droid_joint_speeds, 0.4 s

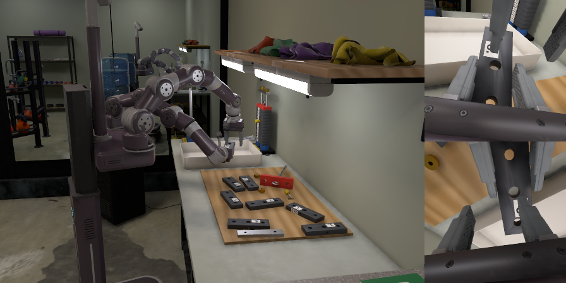R joints -14 40 21 64 10 45 -43, 575 -35 172, 12 16 -98, -78 63 0, 62. L joints -49 72 33 27 104 -91 132, 538 -32 135, 61 77 -16, 78 -63 -2, 50. Torso joints 783. Base. Camera -273 -1617 662, 40 88 -26, 91 -42 0

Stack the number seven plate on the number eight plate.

[0.32, 0.12, 0.09, -0.16, -0.19, 0.12, -0.86, 0.34, 0.44, -1.07, 0.67, 0.77, 0.08, 0.41, 0.24, 0.58, 0.009, 0.000, 0.000, 0.000]
